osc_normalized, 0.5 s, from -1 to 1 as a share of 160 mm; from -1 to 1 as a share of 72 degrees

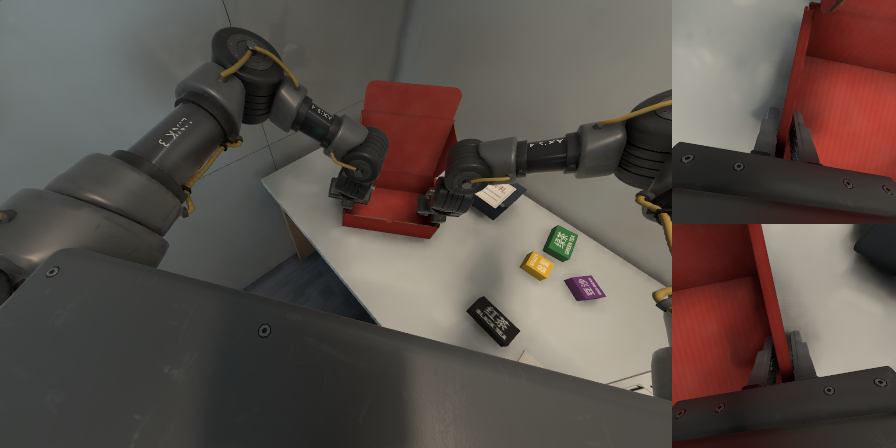R 558 -180 28, 42 -10 -90, 6 -99 14, 17. L 541 83 40, 43 14 -89, 7 -99 -12, 15. Base. Camera 112 15 605, 50 12 -86, 23 -97 0

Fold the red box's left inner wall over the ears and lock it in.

[0.000, 0.000, 0.000, 0.000, 0.000, 0.000, 0.74, 0.000, 0.000, 0.000, 0.000, 0.000, 0.000, 0.80, 0.000, 0.000, 0.000]
